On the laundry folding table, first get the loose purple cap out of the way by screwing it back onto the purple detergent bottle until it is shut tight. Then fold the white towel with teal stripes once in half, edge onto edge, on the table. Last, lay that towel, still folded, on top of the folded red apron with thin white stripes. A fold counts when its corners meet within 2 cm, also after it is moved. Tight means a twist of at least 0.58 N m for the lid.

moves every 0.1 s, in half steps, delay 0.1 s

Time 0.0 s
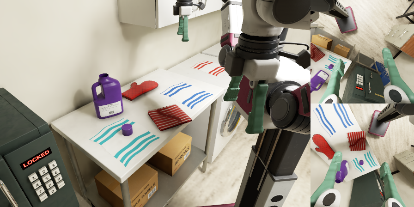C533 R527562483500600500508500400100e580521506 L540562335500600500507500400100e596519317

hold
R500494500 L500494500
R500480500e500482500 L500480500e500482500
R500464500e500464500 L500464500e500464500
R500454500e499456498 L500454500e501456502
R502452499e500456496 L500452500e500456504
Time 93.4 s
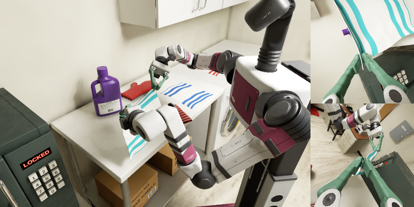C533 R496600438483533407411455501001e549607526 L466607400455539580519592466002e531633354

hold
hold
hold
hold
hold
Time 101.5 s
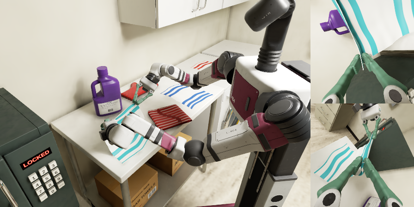C533 R470631455447545428419448527001e553632512 L440637419452542577522591464002e527627371

R481550515512500509500 L485546513498494497500
R483550514512498509500 L486544512498496497500
R486546515511498508500 L487542510497496499500
R490534510508498507500 L491532508
R494522506505498504500 L494522506497498499500
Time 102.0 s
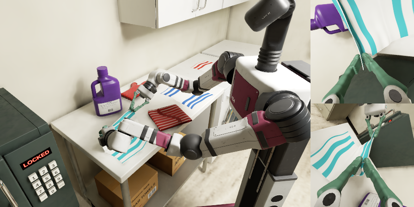C533 R465643459444548432423440522001e554639506 L436648423450544574525590463002e525622374

R497510504504500503500 L498510501
hold
R502500499
hold
hold
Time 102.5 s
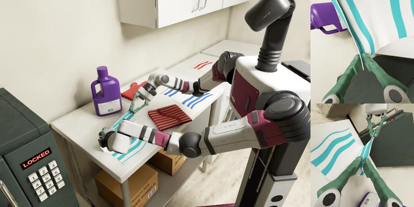C533 R464646460443548433424438520001e554640505 L435651423449545573526589462002e524621375

hold
hold
hold
hold
hold
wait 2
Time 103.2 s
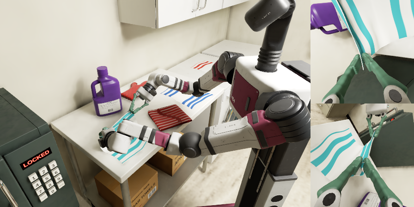C533 R464646460443548433424438520001e554640504 L435651423449545573526589462002e524621375

hold
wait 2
R505504497504496503500 L503504498
R510510497509494504500 L508508498500502500500
R518520495517490509500 L516514496502504499500
R526528492521484513500 L521522493502504499500
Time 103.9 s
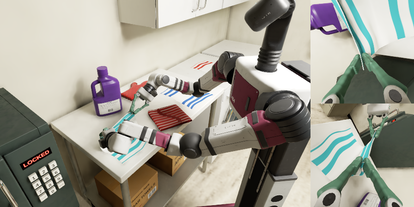C533 R465647460444549433425437517001e555640504 L435652423449546573526589462002e525622374

R531532490524482514500 L525526491501506502500
R531536490525480516500 L527528491501506502500
R531538490525480516500 L528530489500504500500
R533540489524480514500 L528532489500506500500
R533540489524480514500 L528534489502506499500
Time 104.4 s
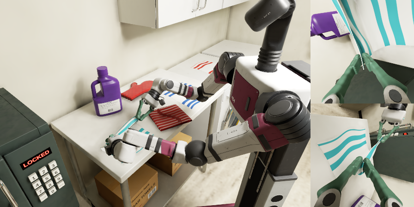C533 R473656457447556436435425488001e561646499 L442659421453545576523589462002e530630373

R531538490524480514500 L527534487502506499500
R531536490523480512500 L525532488
R529534491522480511500 L524528489501504502500
R526530492518484508500 L522526490501504502500
R521526493514486508500 L518522492500504500500
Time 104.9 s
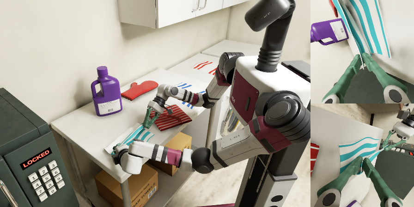C533 R482667454452564440449424460001e567652491 L450668418457544579521590462002e535636370

R518522495511490508500 L514520492
R513518495509492504500 L510516494500502500500
R510512497505494502500 L509510495
R505508497503496501500 L505506497
R503504498
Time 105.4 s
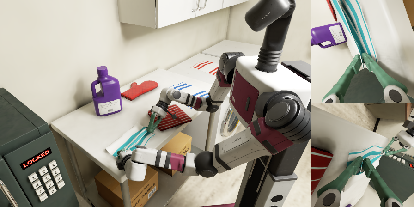C533 R486672453454567442458425448001e571654486 L454673416458544580520590461002e538639369

hold
R501500502 L500500500
hold
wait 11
R503500501 L499498503
R504500500
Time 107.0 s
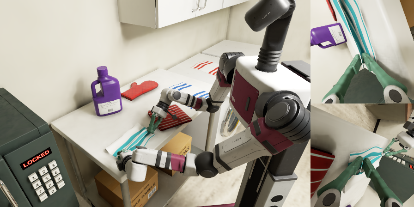C533 R486673452454567442458426448001e571654485 L454673416458544580520590461002e538639369

R505500502 L500496504
R505502502501500502515 L498496505500500500514
hold
R502500499
hold
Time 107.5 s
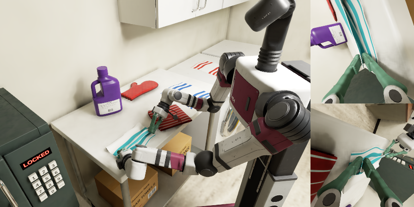C533 R488673453454567442459426447001e573655485 L453673417458544580521590461002e538638369

hold
hold
L502500499
R504498503 L504498495
R505496504 L507498487
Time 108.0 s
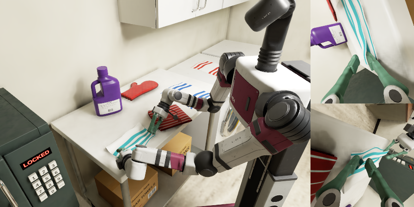C533 R488673453454567442459426447016e573655485 L453673417458544580520590461016e538638369

R509494508 L511496478
R513494511 L515496473
R514490513 L517494470
R512486514 L518494467
R511480512 L519490464
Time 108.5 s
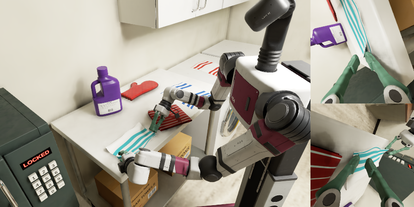C533 R490672455454567442459426447016e575653490 L457672411458544580521590461016e542642366

R510476510 L519486464
R509478508 L516488471500502500500
R506484506 L512492480
R502492503
L501498497
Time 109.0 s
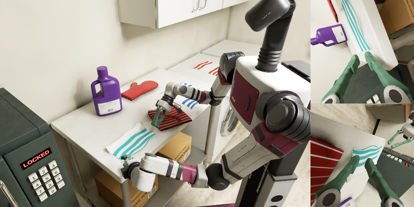C533 R493666458454567442459426447016e577650497 L461669402459544580520590461016e546646361

L500500500
hold
R500500496
R493502483498498501500 L498500508498502501500
R481504467498496501500 L495502519497504499500
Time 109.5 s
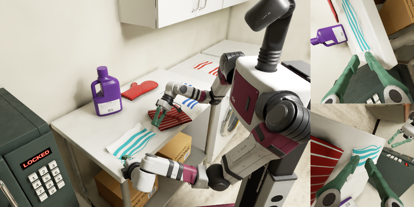C533 R493666458454567442459426447016e577650497 L461669402459544580520590461016e546646361

R467508445498494501500 L493504532494508497500
R459512427498492501500 L491504542491510496500
R456512417497492502500 L489504545491512496500
R456512417497492502500 L491504544491512496500
R460512424497492502500 L491504542492510498500
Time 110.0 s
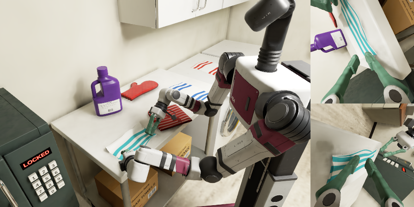C533 R484669442456564437463424447016e566656475 L459670411466550580519587454016e540641367

R465512435499492503500 L493506541494510497500
R475514456 L495510528
R487518477500498500500 L497514515497502499500
R495518491 L499516507
R497516499 L500514504
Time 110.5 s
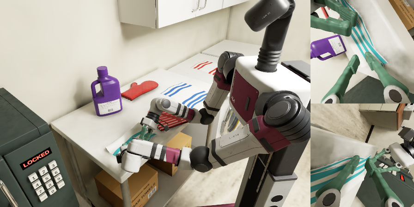C533 R475673426460563434467422446016e557655460 L457672420473554580517584449016e534634371

R498512501 L499510503
hold
L497502499500502500500
L495502498500504500500
R500504500 L491502500500506500500
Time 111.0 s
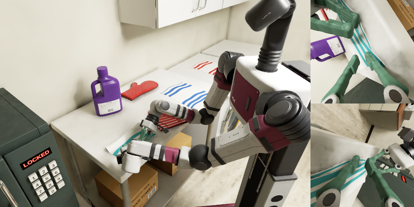C533 R475675426459563434468422446016e557655460 L457674421474554580517584448016e532632371

L490500499500506500500
L492500498500504500500
L495500498
L497500499500502500500
L497500499
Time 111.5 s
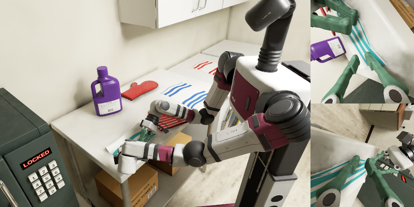C533 R475675426459563434468422446016e558655460 L455674421477554581515584448016e527627370

hold
hold
L500502500
L500504500
L497504499500498500500
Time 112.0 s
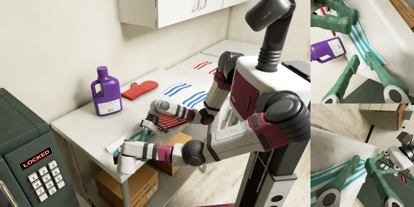C533 R475675426459563434468422446016e557655460 L455675421477554581514584448016e527626370

hold
L495504498499496498500
L492504498499494498500
L491504496
L492504498500496500500
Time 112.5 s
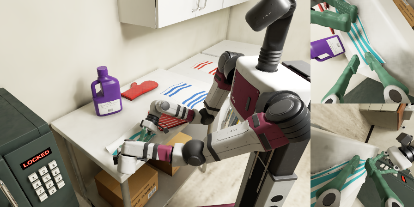C533 R475675426459563434468422446016e557655460 L454675420475554580516584448015e527626370

hold
hold
L499498498
L500494496
L503490489
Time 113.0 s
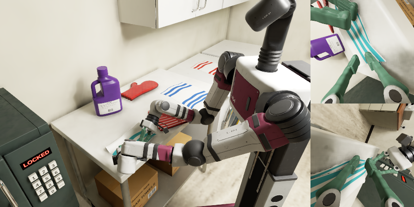C533 R475675426459563434468422446016e557655460 L453674420474554580517584448016e527626370

L508488482500498500500
L514494472500496500500
L517498465500494500500
L514504472
L507510484500498500500
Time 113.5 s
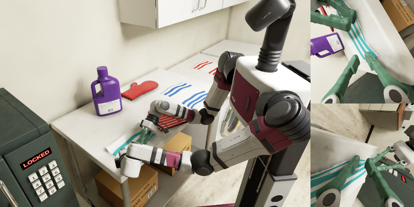C533 R475675426459563434468422446016e557655460 L457672413471555578519584448016e534635368

L502514495
L499514498
hold
L497504499
L496504497500502500500
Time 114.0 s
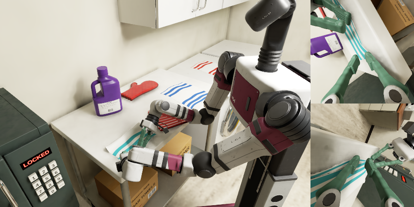C533 R475675426459563434468422446016e557655460 L457675412471555578519584449016e535636367

L493502495
L493502495502502499500
L493502495500502500500
L496502497500502500500
hold
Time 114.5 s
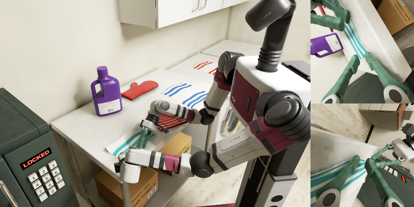C533 R475675426459563434468422446016e558655460 L456675411472554579518584449015e533634365

hold
L498498501
L498492501497500499485
L498490501489500497500
L502494503481500495500
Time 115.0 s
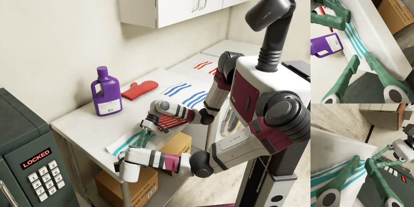C533 R475675426459563434468422446016e558655460 L456674410473556578518583447016e533634365

L503500505474502490500
L503504505468502488500
L504508503464500488500
L504508503464500488500
L502508503469500490500
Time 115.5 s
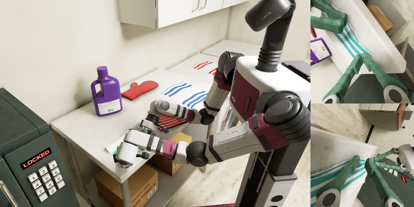C533 R475675426459563434468422446016e558655460 L457674411479575562524566428000e530630373

L501512502477500492500
L503516501486500496500
L500516500495500498500
L498512501
L496504497
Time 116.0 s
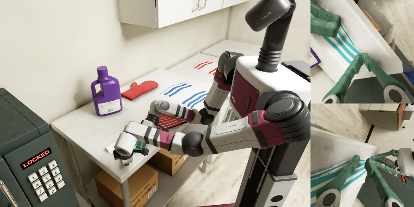C533 R475675426459563434468422446016e558655460 L458678412484587547528550418000e527624378

L495502496
L493502495500502500500
L490502494
L493502495
hold
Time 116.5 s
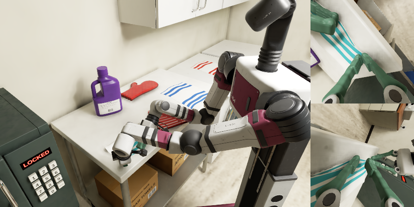C533 R475675426459563434468422446016e558655460 L456678411484587547527550417000e525621378

hold
R500502500
R500494500e503490501 L497494499e497488499
R500480500e503476501 L498478501e497472499
R500464500e501464502 L500462500e500464500
R501450502e498458501 L503450501e502464499
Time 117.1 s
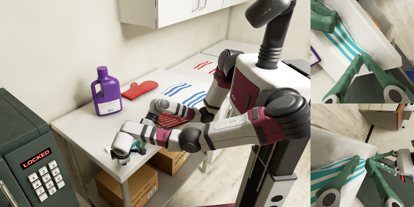C533 R475672426460563434467422446016e558653460 L456674411485587547527550418000e525618377

R503448501e498458501 L503448501e502462499
R502456499e500460500 L503456501e500460500
R500462500e502460499 L500462500e500460500
R498462501e501460502 L500462500e500460500
R498460501e501460502 L500460500e499458498
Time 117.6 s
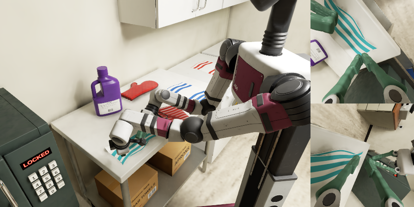C533 R475659426460563434467422446016e557641460 L456662411484587547527550418000e525607377

R500462500e502460499 L500464500e499458498
R502474499e504462500 L500474500e497458499
L502488499
hold
hold
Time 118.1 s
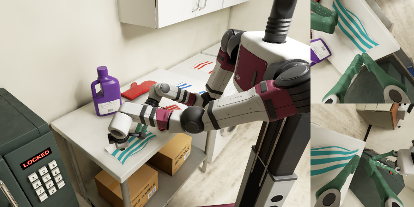C533 R475652426459563434468422446016e558632460 L456655411484587547527550418000e525597377

hold
hold
R501502506503498498539 L505500497503504501540
R502506515510498497500 L512500493505508504500
R502514529518496492500 L521502488508514507500
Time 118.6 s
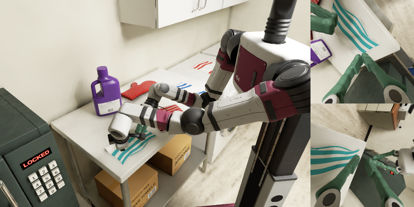C533 R475653427460564434467423445016e557632460 L456655410485586548526551418000e525598377

R503522537525492488500 L528504484512520509500
R504524544530490488500 L533504481513524511500
R505526545532490487500 L535504480513524511500
R503524546532492487500 L535504480513524511500
R504524548531492485500 L535504480513526511500
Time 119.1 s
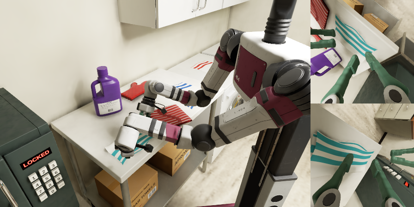C533 R476659438473583451465444425052e551630463 L465656406488579561503561421022e533610371

R504524548531490485500 L535504480513526511500
R504524548532490487500 L536504482513524511500
R504524548533492486500 L536504482513524511500
R504524548533492486500 L536504482513524511500
R505522545532490487500 L533504481513524511500
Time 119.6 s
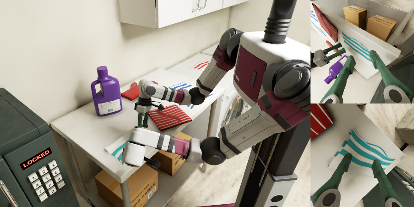C533 R477666451487596474466471410055e544626463 L474657401494570571480569430040e539617364

R505520541528492489500 L531502482512522509500
R503514530520494491500 L524502486510518506500
R502508520513496495500 L516502491506512503500
R501504511507498496500 L507500496504506503500
hold
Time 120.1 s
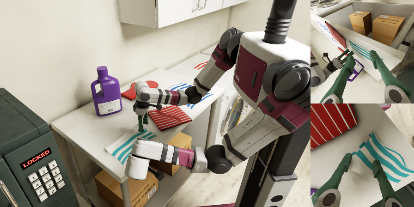C533 R478670460498600495471495404055e540624461 L481658397502563578463573442040e542620358

hold
R500500500
L500500500
R500506500
R500514500
R500522500
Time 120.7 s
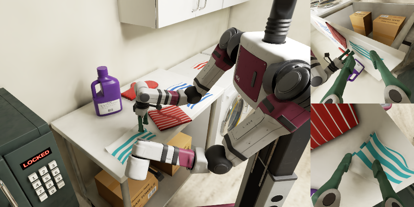C533 R478671461499600496471496404055e539624461 L481658397503562578462573443040e542620357

R500526500
R500524500
R500520500
R500514500
R500508500
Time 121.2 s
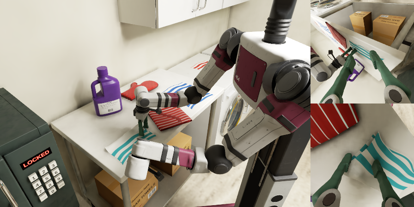C533 R478678461499600496471496404055e539624461 L481658397503563578462573443040e542620357

R502508499
hold
hold
R500506500498500501493
hold
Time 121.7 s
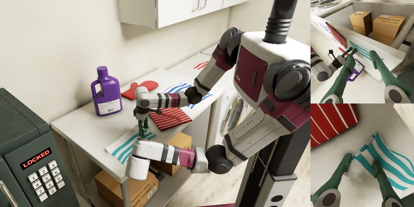C533 R478678461498600497471496404055e539624460 L482658397502562578462573443040e542620357

hold
hold
hold
R502506499499500498500
R501506497499500498492
R499506494
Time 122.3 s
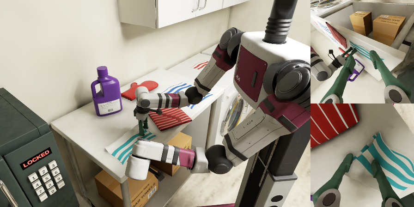C533 R478678461498600497471496404048e540624460 L482658397502562578462573443040e542620357

R498506492497500499489
R500506491
R499504489497500499490
R497504490
R497504490499500498490
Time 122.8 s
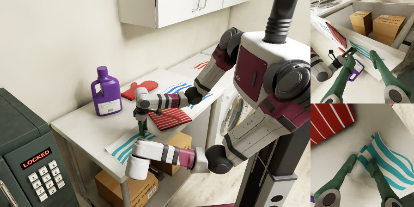C533 R477678459498600497471496404029e539624459 L482658397502563578462573443040e542620357

R498504492
R498504492498500501490
R498504492
R500504491500500500492
R498504492500500500493
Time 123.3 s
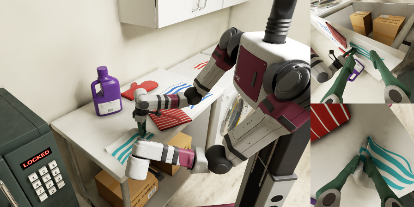C533 R477678457498600496471496404013e539623458 L481658397502563578462573443040e542620357

R498506492499500498495
R497508490
R497508490
hold
hold
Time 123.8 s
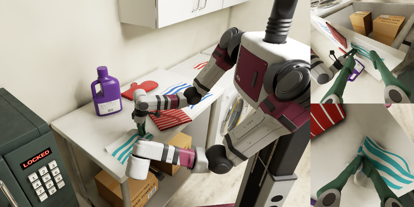C533 R476678455499600496472496404005e538622456 L482658397502563578462573443040e542620357

R502508499500502500490
hold
hold
hold
hold
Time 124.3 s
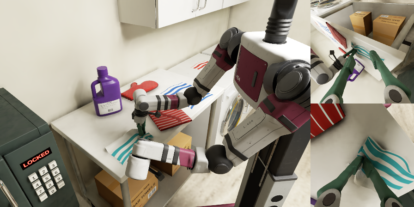C533 R476678455498600497471496404002e538622456 L482658397502562578462573443040e542620357

R499504498
R499498498
R499490498
R500480500
R500474500
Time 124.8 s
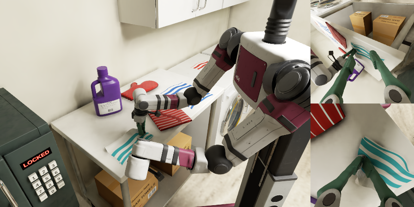C533 R476677455498600496471496404002e538622456 L481658397502563578462573443040e542620357

R500472500
R500478500
R501486502
R500492500
R500498500
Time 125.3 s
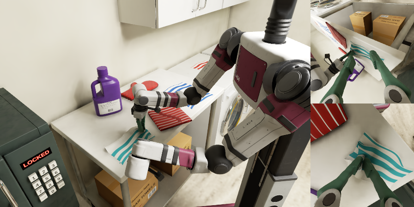C533 R476671455498600496471496404002e538622456 L481658397503563578462573443040e542620357

hold
hold
hold
R500506500
R500514500
R500520500
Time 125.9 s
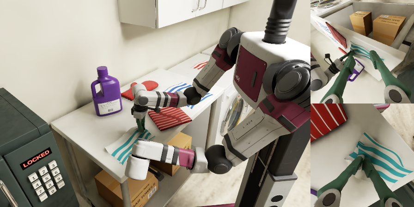C533 R476671455499600496471496404002e538622456 L481658397503562578462573443040e542620357

R500524500500500500516
R500522500
R500516500
R500508500
hold
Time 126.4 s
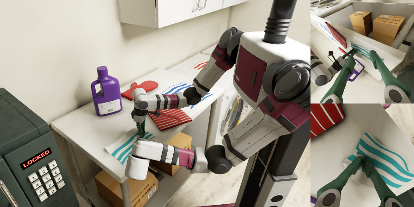C533 R476677455499600496471496404005e538622456 L481658397503563578462573443040e542620357

hold
hold
R501494502
R499486503500498500540
R499480507500496500540
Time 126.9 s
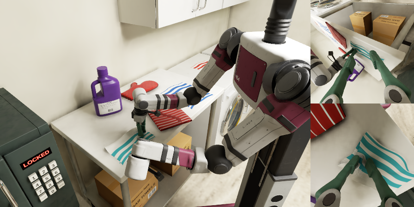C533 R476676455499600496471496404018e538622456 L481658397503563578462573443040e542620357

R499476510500492500540
R496482514500482500540
R495486516500474500540
R496490518502472499540
R496492518503472501540
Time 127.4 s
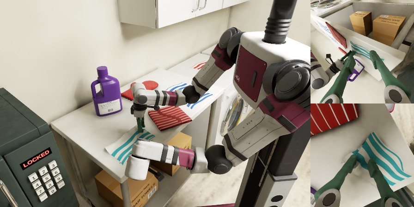C533 R475671458499600496486496401033e537622459 L481658397503563578462573443040e542620357

R497494515502476499540
R499496510500484500533
R498496505500492500500
hold
R500500500
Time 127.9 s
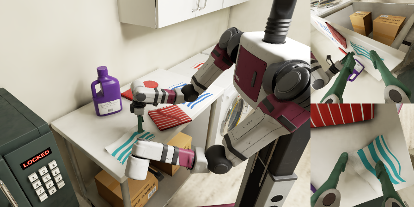C533 R474670461500600497502497400078e535621461 L481658397503563578462573443040e542620357

hold
hold
hold
R501508497
R501516497
R501524497
